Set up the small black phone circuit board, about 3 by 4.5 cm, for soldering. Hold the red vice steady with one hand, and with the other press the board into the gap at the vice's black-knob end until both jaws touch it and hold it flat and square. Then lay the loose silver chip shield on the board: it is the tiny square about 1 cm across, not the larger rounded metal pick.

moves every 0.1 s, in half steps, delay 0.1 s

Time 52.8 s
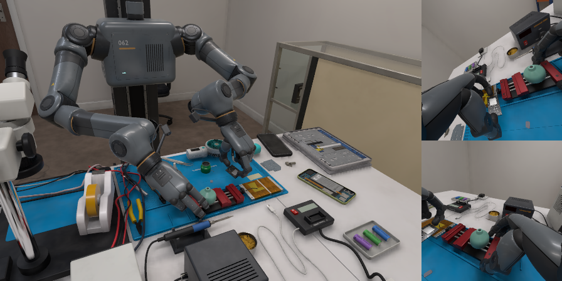C529 R496615376551583522553490416055t517511623i527579625m506586625r486542556e385586439 L521611402500600500430500572023t516481608i526427609m506456566r487458559e533572506

L483510437497520500500m500499498r500500499
L490518462497518500500
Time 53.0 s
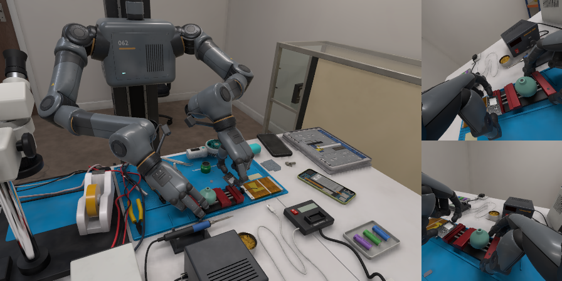C529 R496615376551583522553490416055t517511623i527579625m506586625r486542556e385587439 L518611393500600501436499577023t516481608i526427609m506456565r486458558e528570499

L498522484497514500500
L500516497
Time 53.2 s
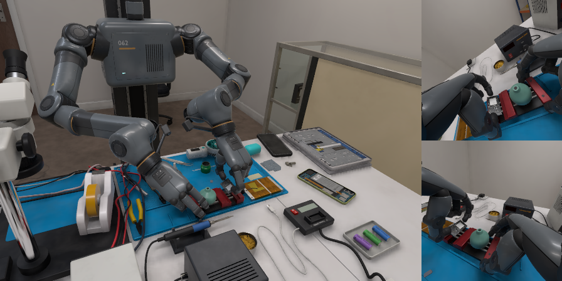C529 R496615376551583522554490416055t517511623i527579625m506586625r486542556e385587439 L517613388500600500441500581024t516481608i526427609m506455564r486458557e526569497

L500508500500502500500
hold
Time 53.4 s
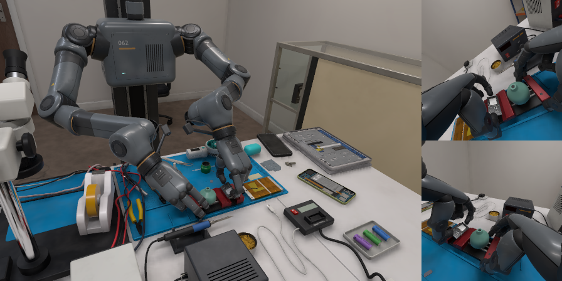C529 R496615376551583522554490416055t517511623i527579625m506586625r486542556e385587439 L517615388500600500444500583024t516481608i526427609m506455563r486458557e526570497

L500500500
hold
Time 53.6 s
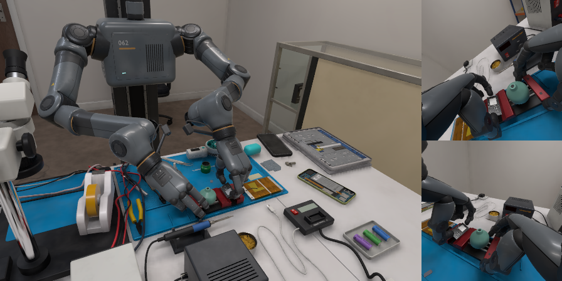C529 R496615376551583522554490416055t517511623i527579625m506586625r486542556e385587439 L517615387500600500444500583024t516481608i526427609m506455563r486458557e526570497

L501504502498498501500
L501508502500496500500
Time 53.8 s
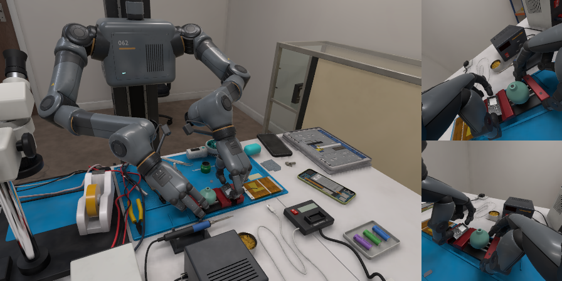C529 R496615376551583522554490416055t517511623i527579625m506586625r486542556e385587439 L517615388500600500444500583024t516481608i526427609m506455563r486458557e526570497

L502510499500496500500
L502510499500496500500
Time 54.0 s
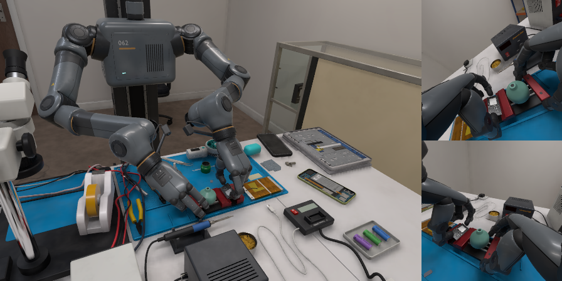C529 R496615376551583522554490416055t517511623i527579625m506586625r486542556e385587439 L517616388500600500443500582024t516481608i526427609m506455563r486458557e525571497

L500510500500496500500
L500510500500496500500
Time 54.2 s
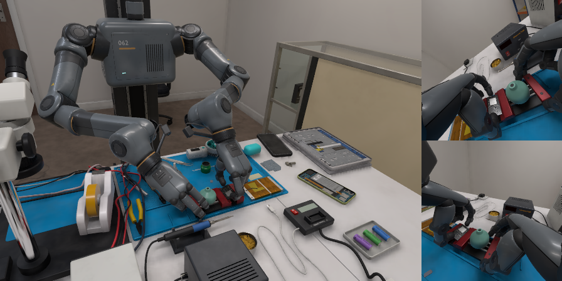C529 R496615376551583522554490416055t517511623i527579625m506586625r486542556e385587439 L517617388500600500442500581024t516481608i526427609m506455563r486458557e525571497

L500506500
L500504500
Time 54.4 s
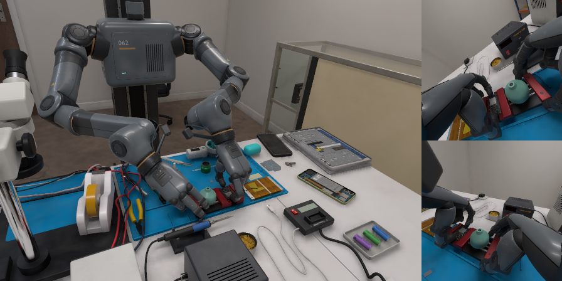C529 R496615376551583522554490416055t517511623i527579625m506586625r486542556e385587439 L517618388500600500440500580024t516481608i526427609m506455563r486458557e524571497

hold
hold
L504502502500502500500
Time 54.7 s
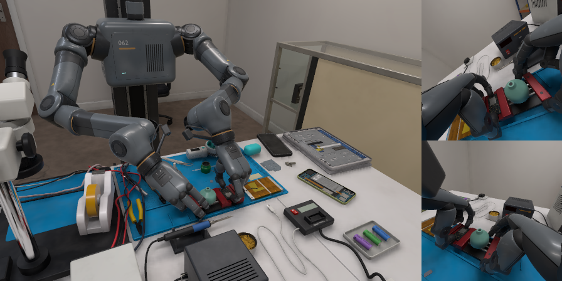C529 R496615376551583522554490416055t517511623i527579625m506586625r486542556e385587439 L517618388500600500440500580024t516481608i526427609m506455563r486458557e524572497

L505500503500504500500
L505500503500504500500
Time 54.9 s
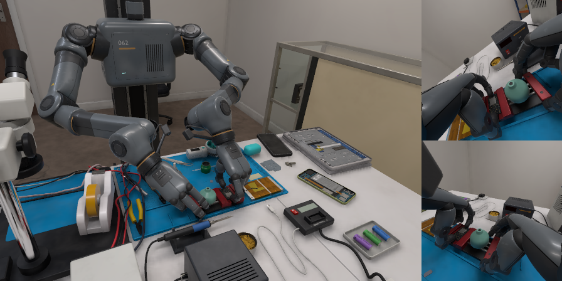C529 R496615376551583522554490416055t517511623i527579625m506586625r486542556e385587439 L518618388500600500441500581024t516481608i526427609m506455563r486458557e525572497

Lt501495499i499506498
Lt501498500i500502500
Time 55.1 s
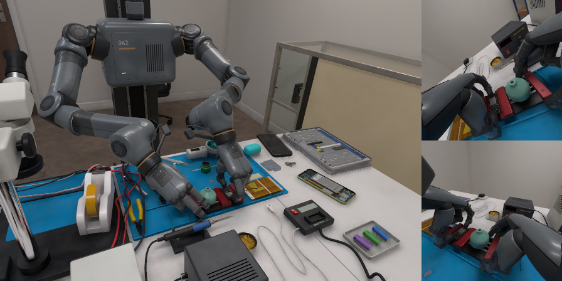C529 R496615376551583522554490416055t517511623i527579625m506586625r486542556e385587439 L518618388500600500442500582024t516481608i526427609m506455563r486458557e525572497

Lt500501500i500499500
Lt500502500i500498500
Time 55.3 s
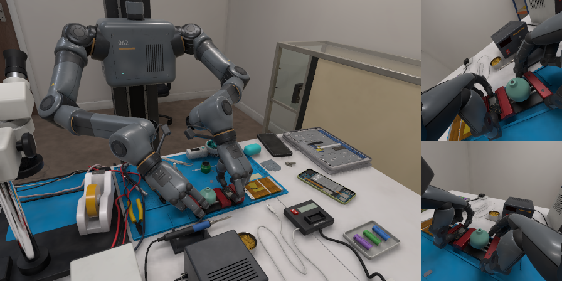C529 R496615376551583522554490416055t517511623i527579625m506586625r486542556e385587439 L518618388500600500442500582024t517481608i526427610m506455563r486458557e525572497

Lt500503500i500497500
Lt500504500i500495500m500501504r500501503
Lm500500506r500502506
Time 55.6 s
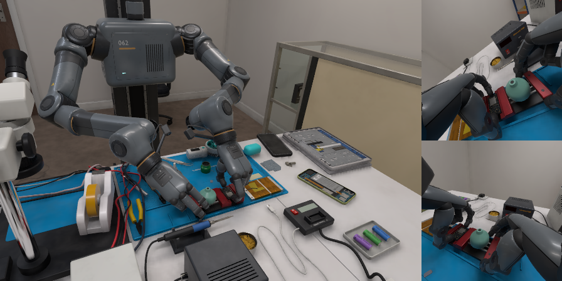C529 R496615376551583522554490416055t517511623i527579625m506586625r486542556e385587439 L518618388500600500442500582026t517483608i527425610m506455563r486458557e525572497

Li500498499m500500506r500502507
Lt501500500m500500506r500501506
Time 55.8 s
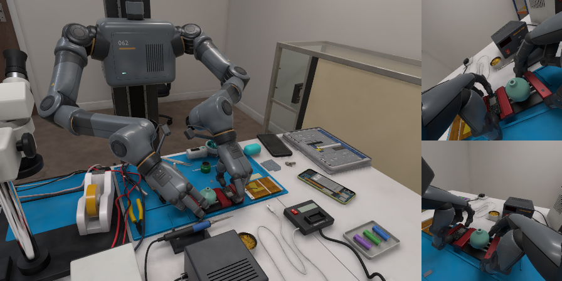C529 R496615376551583522554490416055t517511623i527579625m506586625r486542556e385587439 L518618388500600500442500582029t517485608i527422610m506456567r487459560e525572497

L500494500m500500505r500500504
L501490502t501497500i500503500m500501505
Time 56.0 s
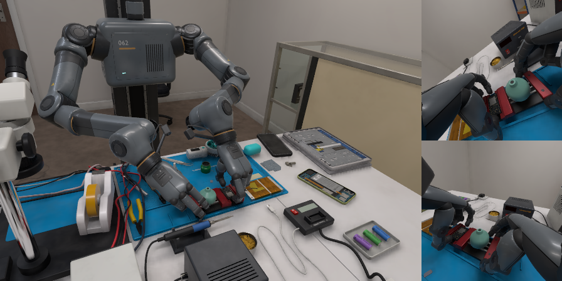C529 R496615376551583522554490416055t517511623i527579625m506586625r486542556e385587439 L518618388500600500442500582030t517485608i527422609m506456570r487460564e525572497

L501488502t500492500i499508500
L500492500t500488500i499512500r500500501
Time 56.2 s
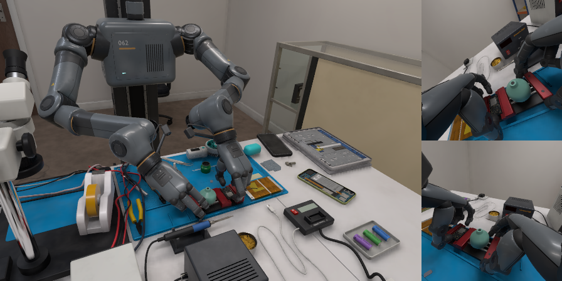C529 R496615376551583522554490416055t517511623i527579625m506586625r486542556e385587439 L518617388500600500442500582029t517485608i527422609m506456573r487460566e526571498

Li499508500
Lt500500499i500501499m500500499r500500499
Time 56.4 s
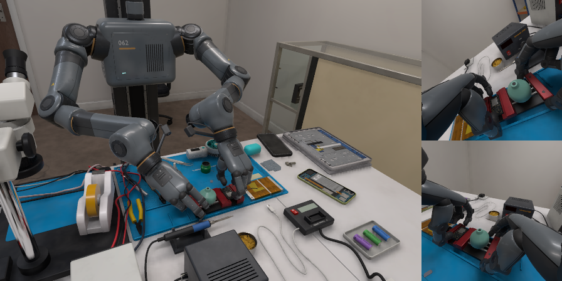C529 R496615376551583522554490416055t517511623i527579625m506586625r486542556e385587439 L518616388500600500442500581019t517479608i526429609m506457575r487460566e526571498

L500502500t500505500i500501500m500499500r500501500
L500504500t500502500i500503500r500500501
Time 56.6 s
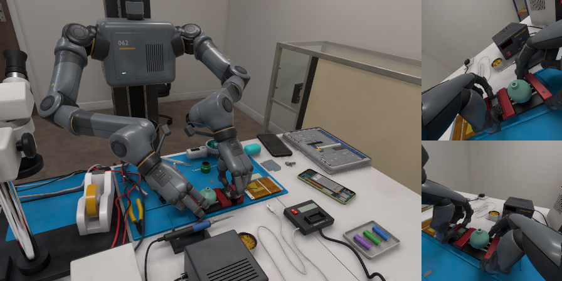C529 R496615376551583522554490416055t517511623i527579625m506586625r486542556e385587439 L518616388500600500442500582013t517474608i526432609m506457575r487460567e526571497

L500508500t500498500r500500501
L500510500t500496500
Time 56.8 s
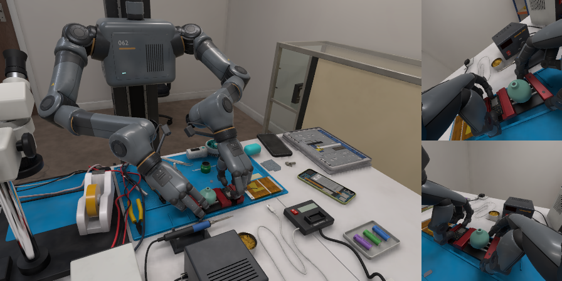C529 R496615376551583522554490416055t517511623i527579625m506586625r486542556e385587439 L518617388500600500442500582017t517478608i526433609m506456575r487460567e526571497

L500510500t500495500m500501500
L500508500t500499500i500502500r500500499
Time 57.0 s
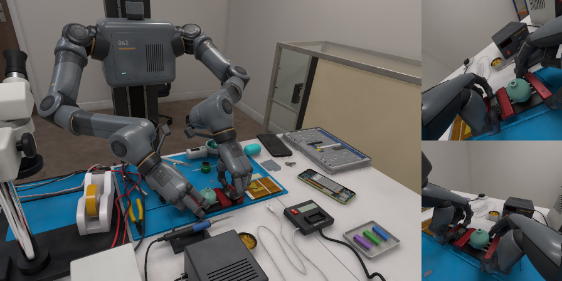C529 R496615376551583522554490416055t517511623i527579625m506586625r486542556e385587439 L518618388500600500442500582014t517476608i526435609m506456575r487460567e525571497

L501506502t500497499i499504499m500501497r500500497
L501506502t500496499i499506498
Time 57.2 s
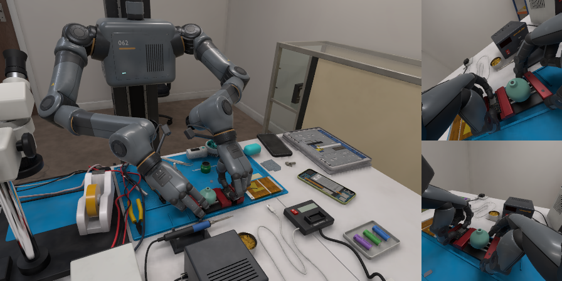C529 R496615376551583522553490416055t517511623i527579625m506586625r486542556e385587439 L518618388500600500442500582010t517473607i526436609m506456575r487460567e525572497

Lt501495499m500500497r500500497
Li500501499m500500497r500500497
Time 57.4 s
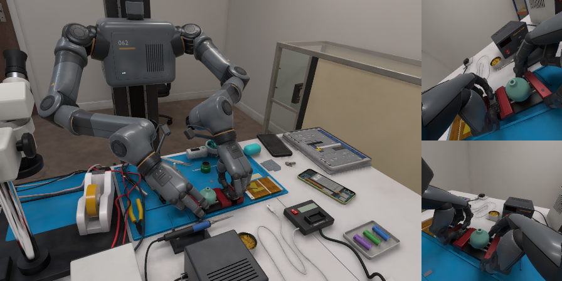C529 R496615376551583522553490416055t517511623i527579625m506586625r486542556e385587439 L518618388500600500442500582007t518472606i525439608m506457573r487460565e525572498

Rt501508500m500493499 L500502500t500503501i501495502m500500503r500500503
Rt500503500m500498500 L500496500t499504502
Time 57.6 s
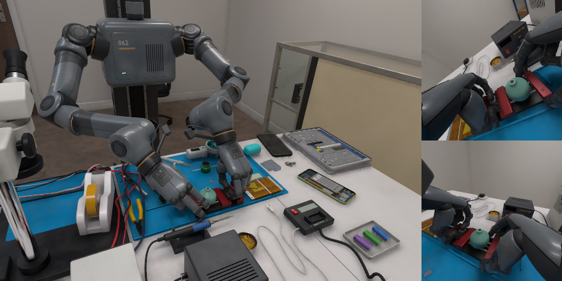C529 R496615376551583522553490416055t517511623i527579625m506586625r486542556e385587439 L518619388500600500442500582003t518468606i525441607m506457571r487460563e525572498

Rt500499500i500501500m500501500 L500488500t499505503
Rt500499500i500502500 L500484500500498500500i500497501
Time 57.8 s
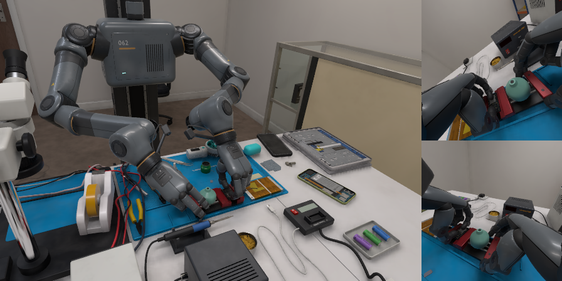C529 R496615376551583522553490416056t517511623i527579625m506586625r486542556e385587439 L518618388500600500442500582007t518471607i525438608m506457574r487460566e525572498

R500496500t500498500i500503500m500502500 L500484500500496500500t500501500i500499500
R500486500t500498500i500503500m500503500 L498484501t500499499
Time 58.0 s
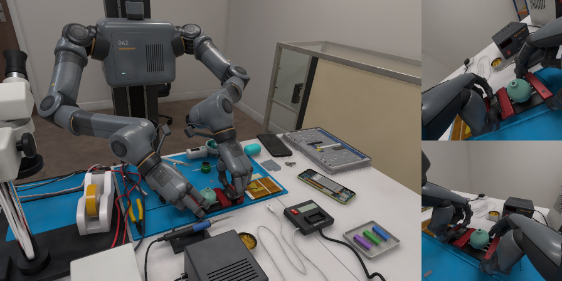C529 R496615376551583522553490416058t517509623i527580625m506588625r486542556e385587439 L518617388500600500442500581010t517473608i526436609m506457575r487460567e526571497

R499470498t500494500i501507500m500506500r500499502 L497482502500494500500
R488454494t500491500i501512500m500509500r500499505 L493478513500482500500
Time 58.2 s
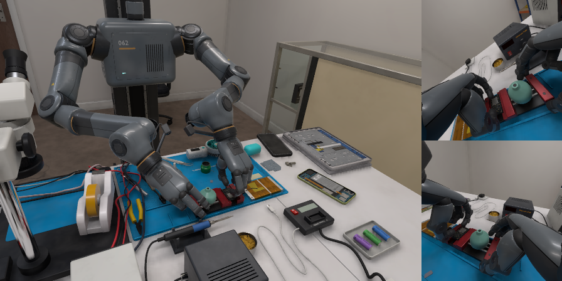C529 R496614376551583523553490416060t517509623i527582625m506589625r486542556e385586439 L518615388500600500441500581010t517473608i526435609m506457575r487460567e526571497

R474448487m500506500r500498507 L483474524500470500500
R459456481m500501500r500498506 L475478536500464500500e499500498
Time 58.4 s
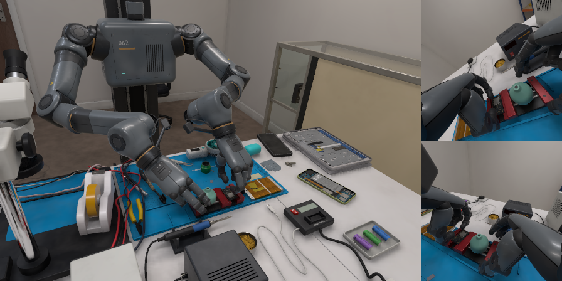C529 R495610375551583522553490416070t516504624i527588625m506594625r487541558e384585438 L517613389500600500436500577010t517472607i526435609m506457575r487460567e525571497

R449468474m500498500r500499505 L470486542500462500500
R450478476 L471494544502462499500
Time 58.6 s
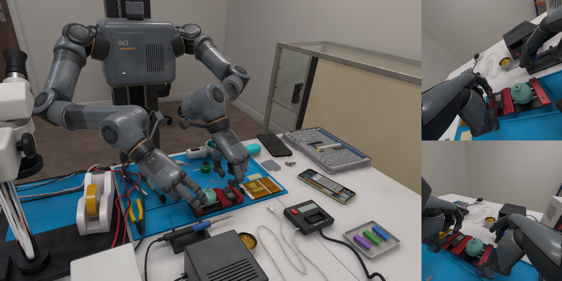C529 R491605373551583522553490416078t516500624i528593625m506596625r487540563e381583436 L515611393500600499426500568010t517472607i526435609m506457575r487460567e525571497

R458484480r500501502 L472498542502462499500
R468490485 L474502538500462500500
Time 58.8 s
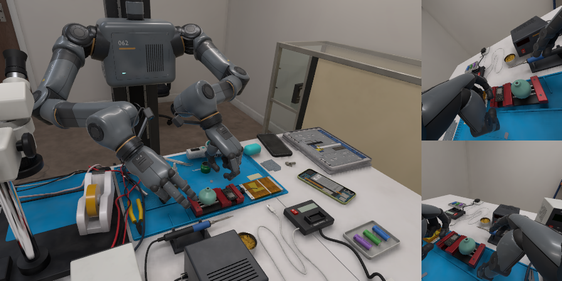C529 R485602371551583522553490416078t516500623i528594625m506595625r487540565e378582436 L512610398500600499418500557010t517472607i526435609m506457575r487460567e525572497

R478494489r500500501 L476504534501462502500
R489498496 L480508529503462500500
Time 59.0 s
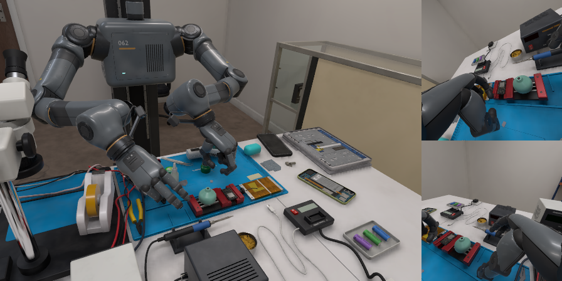C529 R481601369551583522553490416078t516499623i528594625m506594625r487540566e375582436 L509610402500600499411501545010t517472607i526435609m506457575r487460567e523574497

R496500498 L485514522503462500500
L491518515500462500500
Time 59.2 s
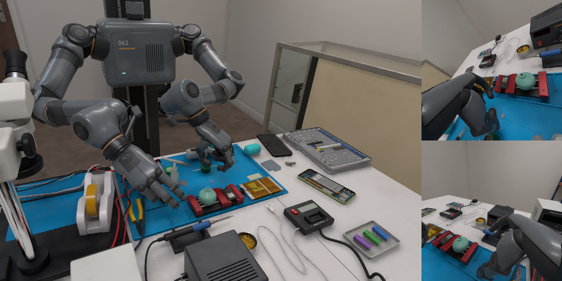C529 R480600368551583522553490416078t516499623i528594625m506594625r487540567e375581436 L507610405500600500405500532010t517472607i526435609m506457575r487460567e520576496

L496518508500464500500
L498516504500464500500e471500480
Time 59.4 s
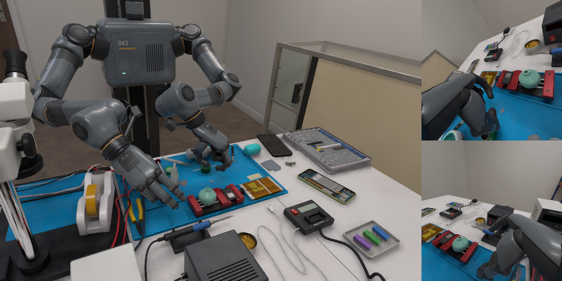C529 R480601368551583522553490416078t516499623i528594625m506594625r487540567e374581435 L505612407500600499402500518010t517472607i526435609m506457575r487460567e517578494

L498512501500466500500e481482477
L499506498502478499500e492480483
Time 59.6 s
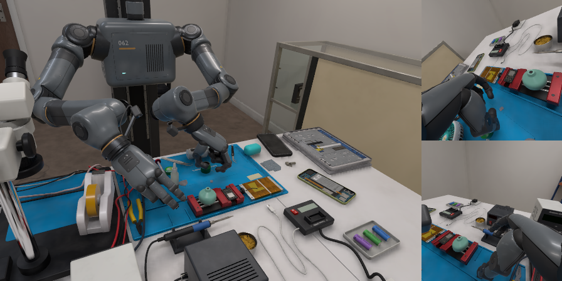C529 R480601368551583522553490416078t516499623i528594625m506594625r487540567e375581435 L505614407500600499400500504010t517472607i526435609m506457575r487460567e514578492

hold
hold
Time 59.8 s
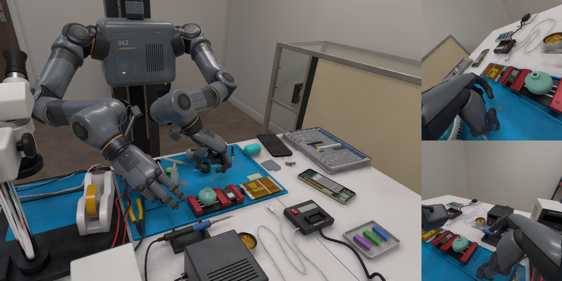C529 R480601368551583522553490416078t516499623i528594625m506594625r487540567e375581436 L505615407500600500400500495010t517472607i526435609m506457575r487460567e513576490

hold
hold
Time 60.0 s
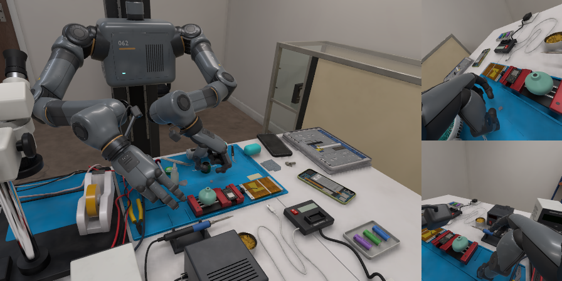C529 R480601368551583522553490416078t516499623i528594625m506594625r487540567e375581435 L505615407500600500400500494010t517472607i526435609m506457575r487460567e513575490

L500500500
hold
R498500501
hold
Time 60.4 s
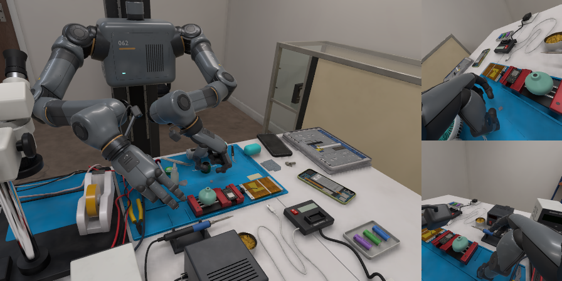C529 R480601368551583522553490416078t516499623i528594625m506594625r487540567e375581435 L505615407500600500400500495010t517472607i526435609m506457575r487460567e513575490

hold
hold
L501508502498498501500i500501500
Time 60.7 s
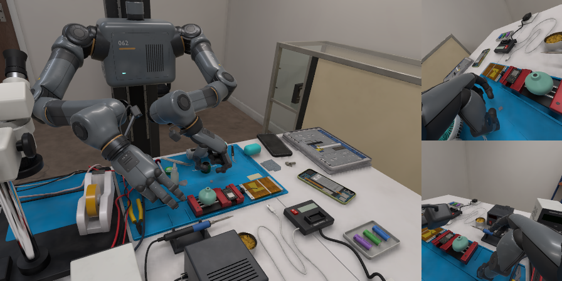C529 R480601368551583522553490416078t516499623i528594625m506594625r487540567e374581436 L505615407500600500400500495010t517472607i526435609m506457575r487460567e513575490

L501518502498496501500t501497499i500503499m500500498r500500498
L501526502500496500500t500499500i500501500m500499500r500500499
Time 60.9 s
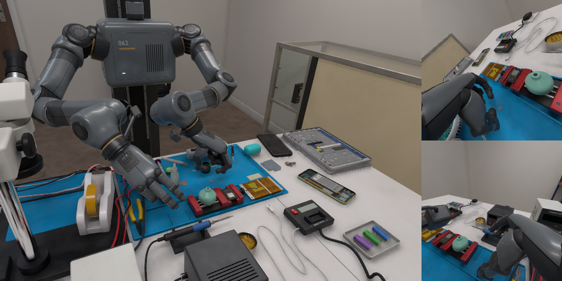C529 R480601368551583522553490416078t516499623i528594625m506594625r487540567e374581436 L505616407500600500400500494009t517472607i526436609m506457575r487460567e513576490

L501530502t500497499i500502499m500500499r500500499
L501530502500498500500t500500501i500500501m500500501r500500501
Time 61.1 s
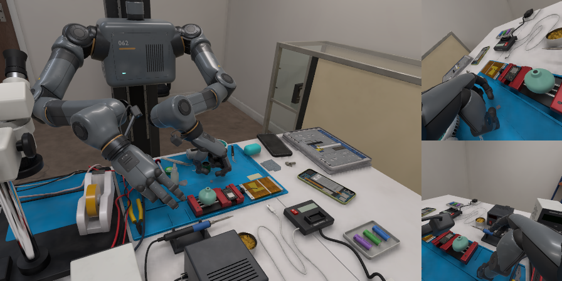C529 R480601368551583522553490416078t516499623i528594625m506594625r487540567e374581436 L506619407500600500400500492007t518470607i525437608m506456574r487460566e512577490

L500526500500498500500t500500501i500501500
L500518500500498500500t500498499i500503499m500500498r500500498
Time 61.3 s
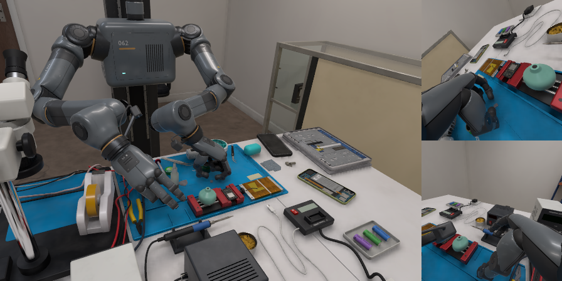C529 R480601368551583522553490416078t516499623i528594625m506594625r487540567e374581436 L506622407500600500400500492006t517470607i525437609m506456574r487460566e512578491

L500510500t499500500i500500501m500500501r500500501
L500506500t499500500i500499501m500500501r500500501
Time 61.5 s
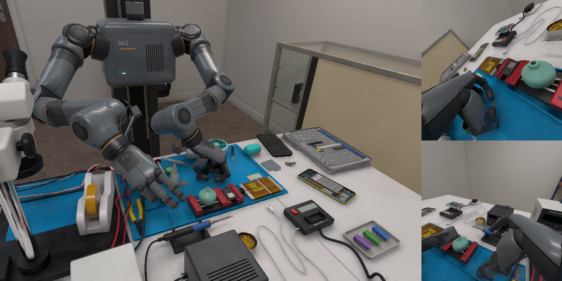C529 R480601368551583522553490416078t516499623i528594625m506594625r487540567e374581436 L506624407500600500400500491005t517469607i525439608m506456574r487460565e511579491

Lt500501501
Lt500499501i500502501
Lt500496500i499504500
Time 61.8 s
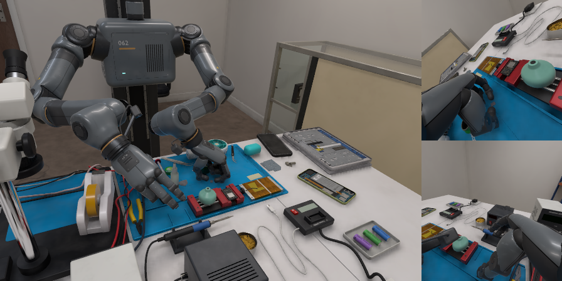C529 R480601368551583522553490416078t516499623i528594625m506594625r487540567e374581436 L506624407500600500400500491005t517469607i525439609m506456575r487460567e511579491

hold
Lt500496500i499505500
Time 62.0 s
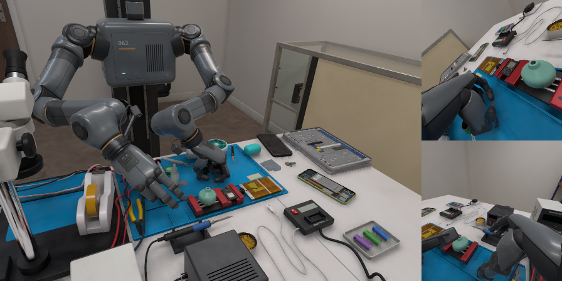C529 R480601368551583522553490416078t516499623i528594625m506594625r487540567e374581436 L506624407500600500400500491002t517467607i525441609m506456575r487460567e511579491

Li499505500
Lt500498500
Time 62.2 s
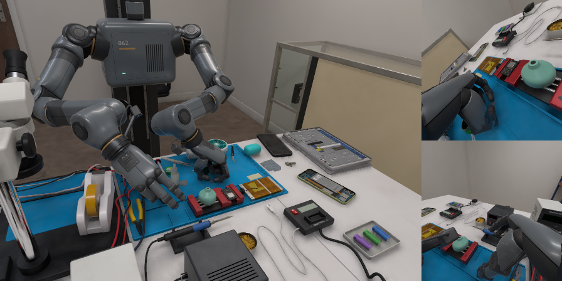C529 R480601368551583522553490416078t516499623i528594625m506594625r487540567e374581436 L506624407500600500400500491000t517465607i525443609m506456575r487460567e511579491

Lt500497500i499505500
Lt500497500i500504500
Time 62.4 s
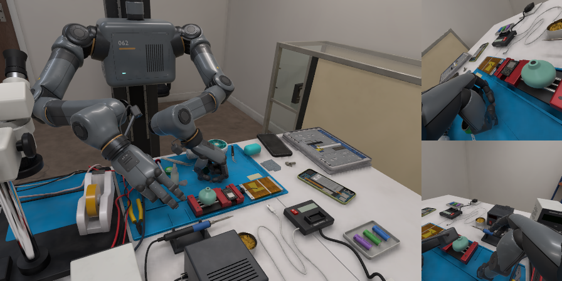C529 R480601368551583522553490416078t516499623i528594625m506594625r487540567e374581436 L506624407500600500400500491000t517464607i525446609m506456575r487460567e511579491

Lt500500499i500501499m500500499r500500499
Lt501497498i500503497m500500497r500500497
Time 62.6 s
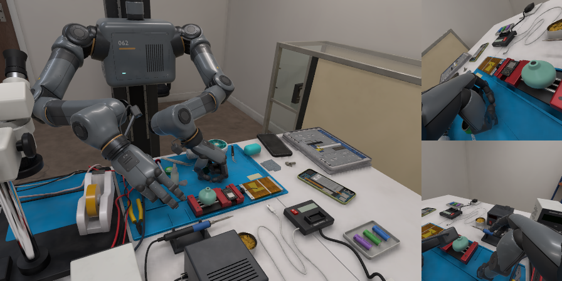C529 R480601368551583522553490416078t516499623i528594625m506594625r487540567e374581436 L506624407500600500400500491000t517464608i524446610m506456575r487460567e511579491

hold
Lt501496499i500504498m500500497r500500497
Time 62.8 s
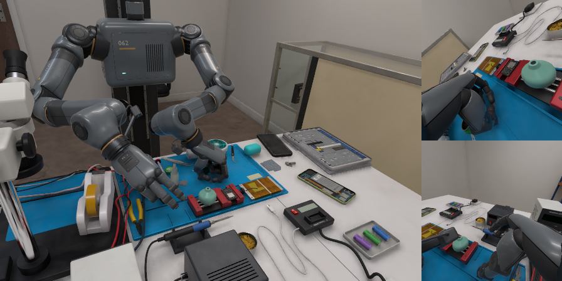C529 R480601368551583522553490416078t516499623i528594625m506594625r487540567e374581436 L506624407500600500400500491000t517465607i525446608m506456573r487460565e511579491

Lm500500497r500500497
hold
Lm500500497r500500497
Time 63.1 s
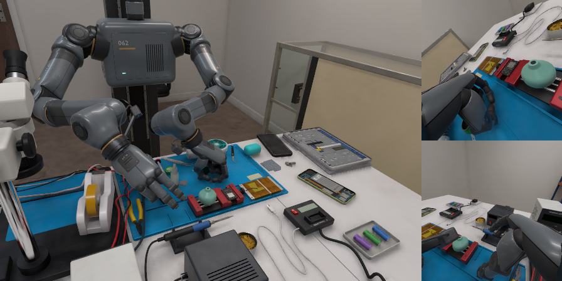C529 R480601368551583522553490416078t516499623i528594625m506594625r487540567e374581436 L506624407500600500400500491000t517464607i525446609m506456571r487460563e511579491

L500500500
L500494500m500500497r500499497
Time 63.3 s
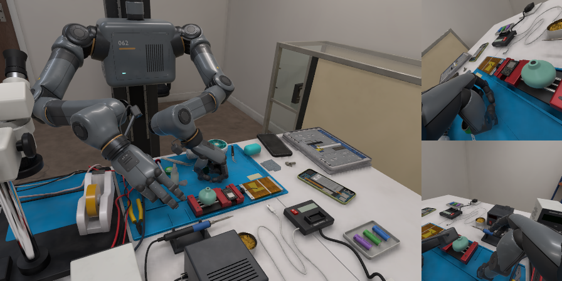C529 R480601368551583522553490416078t516499623i528594625m506594625r487540567e374581436 L506624407500600500400500491000t517464607i525446609m506456570r487460562e511579491

L500486500
L500480500
